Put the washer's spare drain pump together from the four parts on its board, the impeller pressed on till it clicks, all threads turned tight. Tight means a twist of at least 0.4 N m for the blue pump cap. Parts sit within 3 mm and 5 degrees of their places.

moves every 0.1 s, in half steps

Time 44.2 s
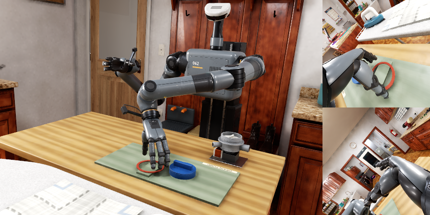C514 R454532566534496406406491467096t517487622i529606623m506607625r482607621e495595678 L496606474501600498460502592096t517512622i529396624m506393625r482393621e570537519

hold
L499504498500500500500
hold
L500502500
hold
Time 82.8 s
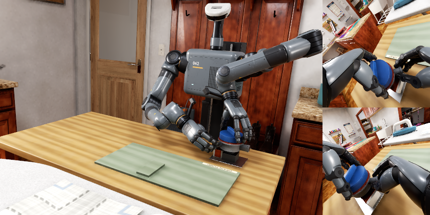C514 R556598505586550491490500401014t517532623i525561624m506564624r487556621e490593616 L572590506500600500455500589096t517513622i529395624m506393625r482393621e638501520

Rt504519494i499486495m500491497 L500502500500406500500
L500504500500398500500e438506475
Rm500491496 L501504502502398499500
Rt504521493i499485494 L503502501503396501500
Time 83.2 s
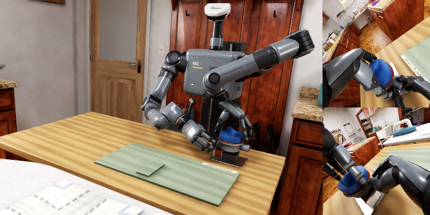C514 R556598505586550491490500401014t517532623i525561625m506564625r487556621e490593616 L572590506500600500407500536096t517513622i529395624m506393625r482393621e625503515

Rt504524491i499483493m500490495 L503502501501396502500
Rt504527489i498481492m500489495 L503502501500398500500e499514494
Rt505528488 L503502501502398499500
Rt504522492i499484494m500491496 L503502501501396502500
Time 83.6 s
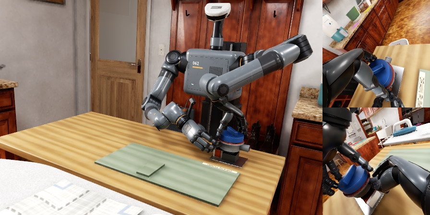C514 R556598505586550491490500401013t517533623i525561624m506564625r487556621e490593616 L573590506501600500409500459096t517513622i529395624m506393625r482393621e624507513

Rt504518494i499486495 L503502501501396502500
Rt504520493i499485494 L504502503501398502500e545504513
L501502502501396502500
Rt504524491i499483494m500490496 L501502502501396502500
